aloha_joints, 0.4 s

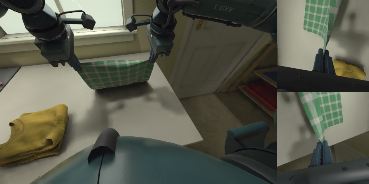R joints 109 45 -89 114 -89 92 -20, 453 -161 1001, 32 -1 -95, 95 -1 32, 2. L joints 105 36 -81 112 90 -97 -15, 446 108 1017, 32 -1 -95, -95 2 -32, 2. Torso joints 300. Base. Head -14 48. Camera 105 -19 1225, 64 -16 -75, -24 -97 0
[1.832, 0.620, -1.410, 1.947, 1.563, -1.698, -0.264, 0.02, 1.907, 0.782, -1.552, 1.997, -1.560, 1.599, -0.345, 0.02, 0.300, 0.000, 0.000, 0.000, -0.241, 0.846]

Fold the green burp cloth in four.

[1.804, 0.658, -1.392, 2.093, 1.669, -1.717, -0.141, 0.00, 1.906, 0.829, -1.562, 2.144, -1.458, 1.610, -0.242, 0.02, 0.299, 0.000, 0.000, 0.000, -0.240, 0.846]
